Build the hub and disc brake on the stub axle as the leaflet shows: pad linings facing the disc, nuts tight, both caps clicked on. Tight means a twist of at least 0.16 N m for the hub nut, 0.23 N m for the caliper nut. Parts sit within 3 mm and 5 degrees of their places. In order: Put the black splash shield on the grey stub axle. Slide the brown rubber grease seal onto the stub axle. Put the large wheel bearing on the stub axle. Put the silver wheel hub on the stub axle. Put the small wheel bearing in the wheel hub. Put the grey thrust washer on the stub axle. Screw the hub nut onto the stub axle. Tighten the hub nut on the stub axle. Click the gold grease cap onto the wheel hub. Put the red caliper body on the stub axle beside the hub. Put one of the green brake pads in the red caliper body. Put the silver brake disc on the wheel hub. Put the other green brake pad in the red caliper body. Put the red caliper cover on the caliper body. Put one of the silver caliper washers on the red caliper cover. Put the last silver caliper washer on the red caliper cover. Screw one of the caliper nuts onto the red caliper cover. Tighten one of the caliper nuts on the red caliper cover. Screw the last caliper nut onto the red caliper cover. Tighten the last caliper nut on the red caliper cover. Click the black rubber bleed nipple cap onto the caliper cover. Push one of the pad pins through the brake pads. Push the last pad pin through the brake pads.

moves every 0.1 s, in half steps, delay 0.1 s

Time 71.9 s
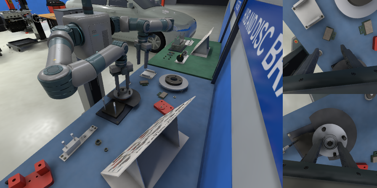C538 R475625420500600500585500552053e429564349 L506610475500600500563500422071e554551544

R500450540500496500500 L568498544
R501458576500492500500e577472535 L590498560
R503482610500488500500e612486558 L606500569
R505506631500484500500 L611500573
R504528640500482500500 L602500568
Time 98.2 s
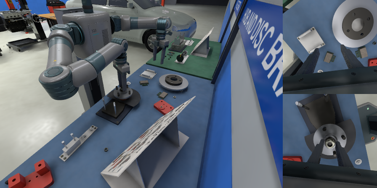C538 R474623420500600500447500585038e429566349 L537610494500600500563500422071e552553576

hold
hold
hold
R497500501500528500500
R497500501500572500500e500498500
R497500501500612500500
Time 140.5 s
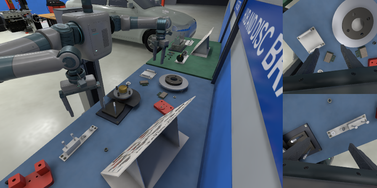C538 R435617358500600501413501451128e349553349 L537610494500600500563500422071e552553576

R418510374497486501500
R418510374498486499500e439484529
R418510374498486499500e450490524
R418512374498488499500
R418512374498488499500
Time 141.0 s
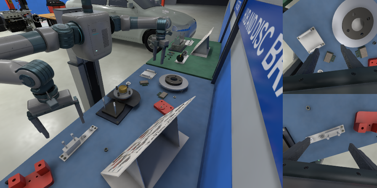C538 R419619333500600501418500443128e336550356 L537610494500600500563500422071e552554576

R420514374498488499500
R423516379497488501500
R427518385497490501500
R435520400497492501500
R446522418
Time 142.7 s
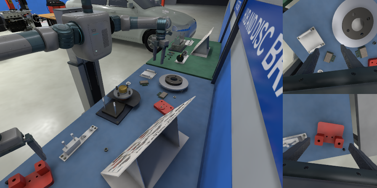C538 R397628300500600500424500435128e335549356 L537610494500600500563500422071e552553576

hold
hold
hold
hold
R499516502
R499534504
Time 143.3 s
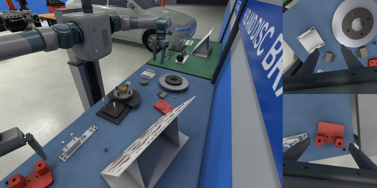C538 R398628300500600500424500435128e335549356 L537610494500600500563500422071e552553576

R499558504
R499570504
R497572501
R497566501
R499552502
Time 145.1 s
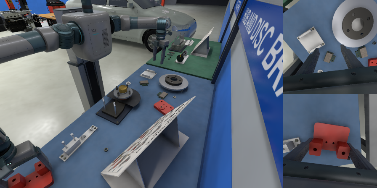C538 R398646300500600500424500435112e338552354 L537610494500600500563500422071e552553576

R499498502498500499490
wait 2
R499474504498496499500
R501448504498490499500
R505410510500478500500
R512380521501466498500e481492509
R525358539501452498500
R538352560499442497500
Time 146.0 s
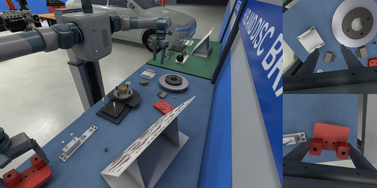C538 R399632302500600500435500424112e335550356 L537610493500600500563500422071e552554577

R556366589500432500500
R572390613500424500500
R583422631500418500500
R590448641501416498500
R594466649501412498500
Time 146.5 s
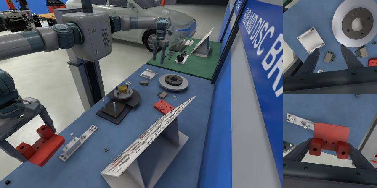C538 R413612322500600499480499402112e335549356 L537610494500600500563500422071e552554577

R597478652503412499500
R596484654502410501500
R598486654502410501500
R596486654502412501500
R596486654503414499500e619524455 Le503502499
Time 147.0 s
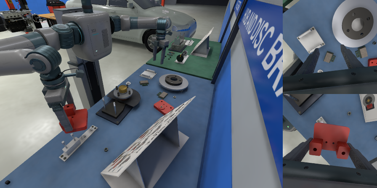C538 R432610350499600499539499408112e348553350 L537610493500600500563500422071e552553576

R596488654503418499500e635524456
R595488651503424499500e649520461
R589492645501432498500e656520469
R582494633501442498500e656522478
R570502616501452498500e640518487
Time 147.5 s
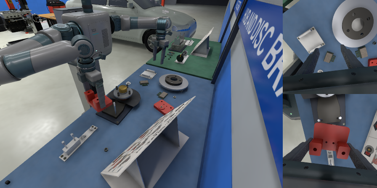C538 R450609378500600499578500438112e375557342 L537610494500600500563500422071e552553576

R556508595502464501500
R538516564502476501500
R521522540502486501500
R509518519
hold
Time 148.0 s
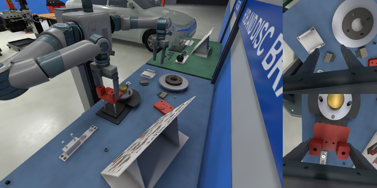C538 R458613390500600500588500452112e391561342 L537610494500600500563500422071e552553576

hold
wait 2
R499494502
R500496500
R500498500
R500502500
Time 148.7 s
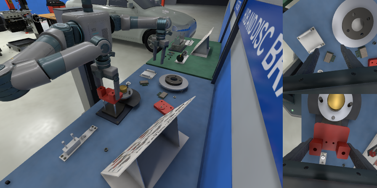C538 R459614391500600500588500452112e391561342 L537610494500600500563500422071e552553576

R499504502
R499506502
R497506503
R497506503
R497508503
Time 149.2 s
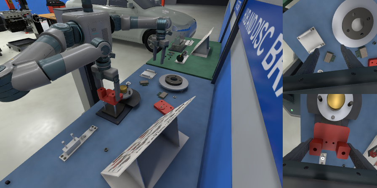C538 R459616390500600500588500452112e391562342 L537610494500600500563500422071e552553576

R499510502
R499506502
R499500502
hold
hold
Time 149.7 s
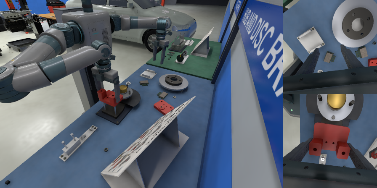C538 R459618391500600500588500452112e391563342 L537610494500600500563500422071e552553576

hold
R499508502
R499524502
R499542502
R499552502
R499556502
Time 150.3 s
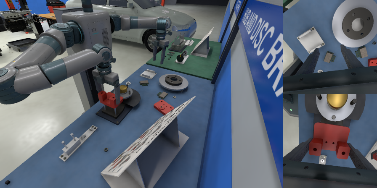C538 R459624391500600500588500452112e390566342 L537610494500600500563500422071e552553576

R499556502
R499556502
R499556502
R499546502
R499534502
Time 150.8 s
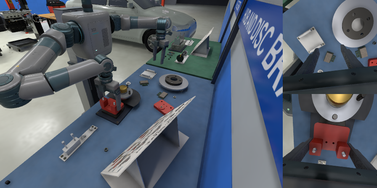C538 R459636391500600500588500452112e389571343 L537610494500600500563500422071e552553576

R499518502
hold
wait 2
R499494502500500500500
hold
hold
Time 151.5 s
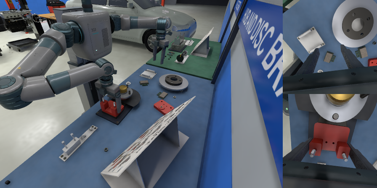C538 R459639391500600499588500452112e389572343 L537610494500600500563500422071e552553576

hold
R499498502500500500514
hold
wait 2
R497498501
R497482501
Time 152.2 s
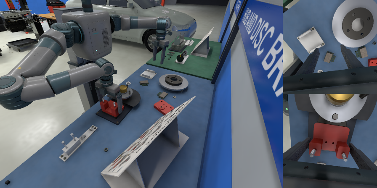C538 R459639391500600499588500452126e389572343 L537610494500600500563500422071e552553576

R497460501
R499428502
R499400502
R512378510500510500500
R529366520500524500500
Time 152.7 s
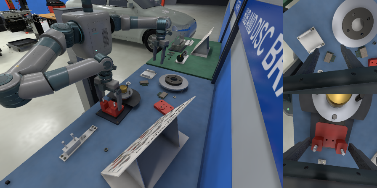C538 R459628390500600499588500452126e390567342 L537610494500600500563500422071e552553576

R565388539502540501500e611462506
R601426559502554501460e652472518
R627472575500566500460e673486529
R641504584500576500470e679502544
R643524587498582499500e669498551
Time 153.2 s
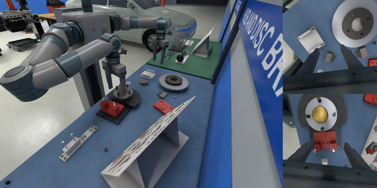C538 R475612399500600500569500427086e417562345 L537610494500600500563500422071e552553576

R643534587500588500500e659496560
R641540584499590497500e649500568
R641542584499592497500
R644544583499592497500
R644544583499590497500
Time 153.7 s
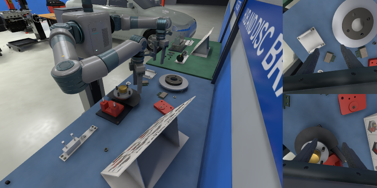C538 R503619415499600500516500401081e447563358 L537610494500600500563500422071e552553576

R644546583499588497500
R640546582499584496500
R632546579499574496500
R620546571499564496500
R603544559499550497500
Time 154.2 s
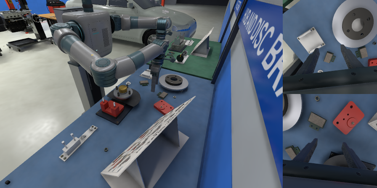C538 R531628431499600500461499408081e469568378 L537610494500600500563500422071e552553576

R584544547499540497500
R559542533499528496500
R536538520
R517528507501508496500
hold
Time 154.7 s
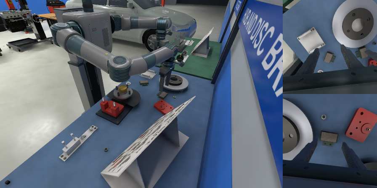C538 R545636439499600500441499420081e477572389 L537610494500600500563500422071e552553576

hold
hold
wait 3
R496498499
R495500496
hold
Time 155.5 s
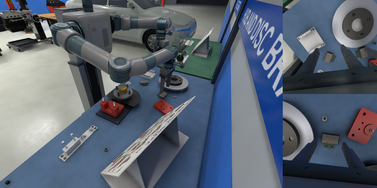C538 R546637439500600500440500420081e477573389 L537610494500600500563500422071e552553576

R495500496
hold
hold
hold
R498516499
R498536499
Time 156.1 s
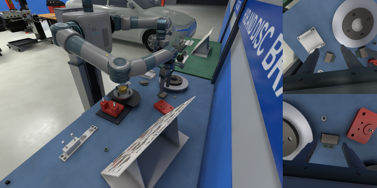C538 R546638438500600500440500420081e476573389 L537610494500600500563500422071e552553576

R498556499
R498562499
R498554499
R496542499
R496524499
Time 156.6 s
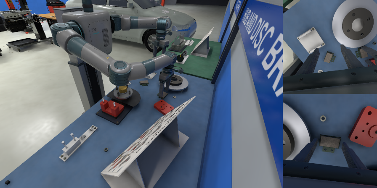C538 R546648439500600500440500420081e476579390 L537610494500600500563500422071e552553576

hold
hold
hold
R498498499500500500460
R498498499500500500460
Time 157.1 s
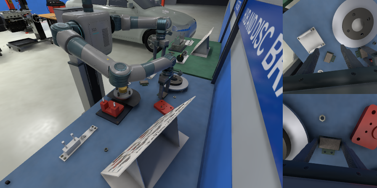C538 R546650438500600500440500420081e475580390 L537610494500600500563500422071e552553576

R498498499500500500460
R498498499500500500490
R498498499500500500490
R498498499500500500490
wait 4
R494476498500496500500
R492450493500488500500
R477420480500476500500
